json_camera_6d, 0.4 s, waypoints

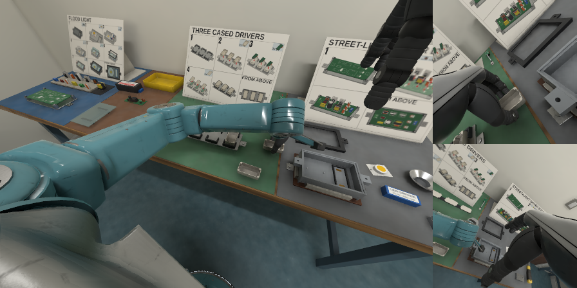R 187 -81 178, 0 67 74, 56 -61 56, 96, tips 15 -12 123, 21 106 124, 4 106 125. L 200 3 522, 1 65 76, -37 71 -60, 36, tips 16 -22 124, 21 -72 125, 4 -74 125. Base. Camera 410, 0 -67 -74
{"right": {"position": [0.187, -0.081, 0.178], "rotation": [-0.831, -0.411, 0.374, 0.556, -0.615, 0.560], "gripper": 0.096, "thumb": [0.015, -0.012, 0.123], "index": [0.021, 0.106, 0.124], "middle": [0.004, 0.106, 0.125]}, "left": {"position": [0.200, 0.003, 0.522], "rotation": [0.928, 0.275, -0.250, -0.371, 0.713, -0.595], "gripper": 0.036, "thumb": [0.016, -0.022, 0.124], "index": [0.021, -0.072, 0.125], "middle": [0.004, -0.074, 0.125]}, "base": [0.000, 0.000, 0.000]}

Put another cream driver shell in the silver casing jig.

{"right": {"position": [0.187, -0.081, 0.178], "rotation": [-0.831, -0.411, 0.374, 0.556, -0.615, 0.560], "gripper": 0.096, "thumb": [0.015, -0.012, 0.123], "index": [0.021, 0.106, 0.124], "middle": [0.004, 0.106, 0.125]}, "left": {"position": [0.200, 0.002, 0.521], "rotation": [0.928, 0.275, -0.250, -0.371, 0.713, -0.595], "gripper": 0.029, "thumb": [0.016, -0.026, 0.123], "index": [0.021, -0.068, 0.125], "middle": [0.004, -0.070, 0.125]}, "base": [0.000, 0.000, 0.000]}
